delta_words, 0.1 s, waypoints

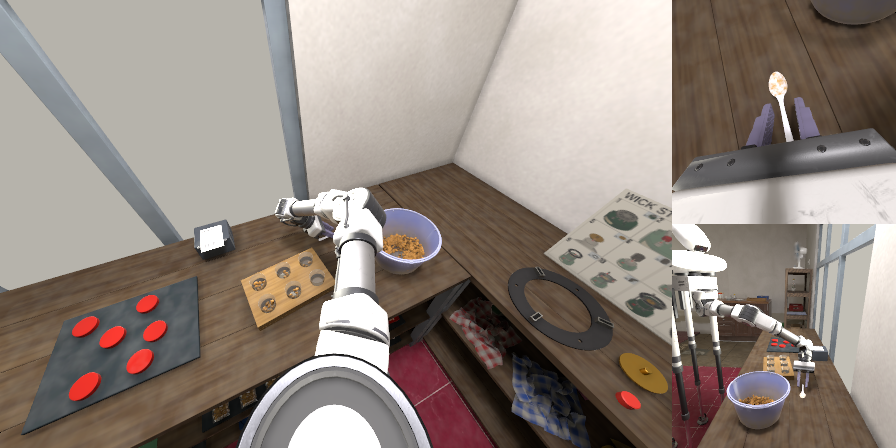R -18 665 614, 67 71 20, 30 -1 -96, 30. Base. Head -1 45. Camera 1459, 0 71 70, 100 0 0

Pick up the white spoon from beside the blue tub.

R left 15 up 18 near 5 tipnear 3 tipleft 11 open 10 B500500500 E499498
